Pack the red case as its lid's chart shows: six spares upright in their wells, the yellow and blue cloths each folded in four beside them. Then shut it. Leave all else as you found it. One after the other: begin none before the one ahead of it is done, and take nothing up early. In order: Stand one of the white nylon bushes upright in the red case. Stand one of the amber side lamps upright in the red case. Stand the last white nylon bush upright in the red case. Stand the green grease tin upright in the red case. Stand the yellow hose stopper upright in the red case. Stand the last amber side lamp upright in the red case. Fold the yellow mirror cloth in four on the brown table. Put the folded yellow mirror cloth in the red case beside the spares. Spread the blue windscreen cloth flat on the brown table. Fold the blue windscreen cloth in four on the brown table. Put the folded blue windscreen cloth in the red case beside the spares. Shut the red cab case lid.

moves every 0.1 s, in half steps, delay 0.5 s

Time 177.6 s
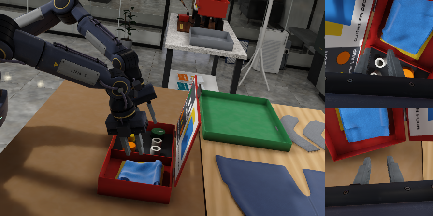C523 R496650497530595512594472480030e409567466 L508648544548586481413544479030e421568599

R468472476518508510500 L493454507473474489500
R482484488510506505500 L494454509473474489500
L495454510475474488500
L494454509475474488500
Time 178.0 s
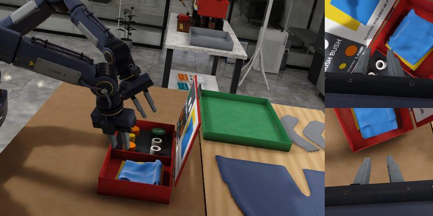C523 R486641488523593530593488465030e399563453 L507639546559577476423545455030e414559601

L493454507475474488500
L494454509476474489500
R497498499 L498456511476474489500
L502458513475474488500
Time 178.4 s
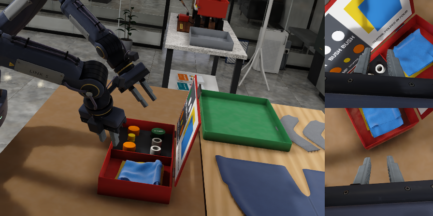C523 R479635482520589541591499458030e393562447 L506629547570567475437541434030e406550596

L500462512475474488500
L503464512475474488500
L505468511475474488500
L509472511475474488500
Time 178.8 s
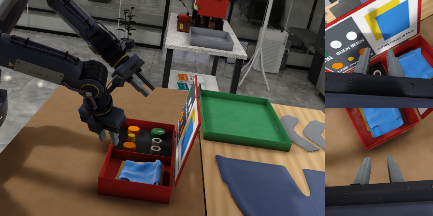C523 R479635482520589541590500457030e393562447 L505619548580556477455531417030e395543580

L515472509477474486500
L537476509482480490500
L559484507490488495500
L584502507493494497500
